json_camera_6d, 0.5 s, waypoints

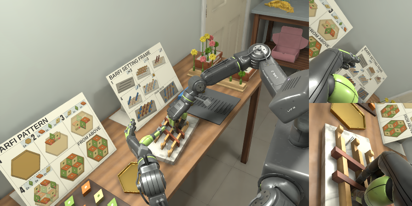R 104 116 1319, 1 80 60, -86 31 -40, 2, tips 16 34 124, 17 58 126, 7 45 63, -10 42 56, -22 42 51. L -24 76 983, 40 -64 65, 90 12 -43, 96, tips 15 12 123, 21 -106 124, 4 -106 125, -13 -107 122, -28 -104 102. Base. Camera 932, -7 -80 -59
{"right": {"position": [0.104, 0.116, 1.319], "rotation": [0.511, 0.515, -0.688, -0.860, 0.314, -0.403], "gripper": 0.002, "thumb": [0.016, 0.034, 0.124], "index": [0.017, 0.058, 0.126], "middle": [0.007, 0.045, 0.063], "ring": [-0.010, 0.042, 0.056], "little": [-0.022, 0.042, 0.051]}, "left": {"position": [-0.024, 0.076, 0.983], "rotation": [-0.195, -0.755, -0.626, 0.897, 0.121, -0.426], "gripper": 0.096, "thumb": [0.015, 0.012, 0.123], "index": [0.021, -0.106, 0.124], "middle": [0.004, -0.106, 0.125], "ring": [-0.013, -0.107, 0.122], "little": [-0.028, -0.104, 0.102]}, "base": [0.000, 0.000, 0.000]}

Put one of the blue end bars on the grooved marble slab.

{"right": {"position": [0.107, 0.059, 1.316], "rotation": [0.409, 0.632, -0.658, -0.905, 0.189, -0.381], "gripper": 0.008, "thumb": [0.016, 0.031, 0.124], "index": [0.016, 0.062, 0.126], "middle": [0.007, 0.044, 0.069], "ring": [-0.010, 0.040, 0.062], "little": [-0.022, 0.041, 0.055]}, "left": {"position": [-0.024, 0.076, 0.983], "rotation": [-0.194, -0.755, -0.626, 0.897, 0.122, -0.425], "gripper": 0.096, "thumb": [0.015, 0.012, 0.123], "index": [0.021, -0.106, 0.124], "middle": [0.004, -0.106, 0.125], "ring": [-0.013, -0.107, 0.122], "little": [-0.028, -0.104, 0.102]}, "base": [0.000, 0.000, 0.000]}
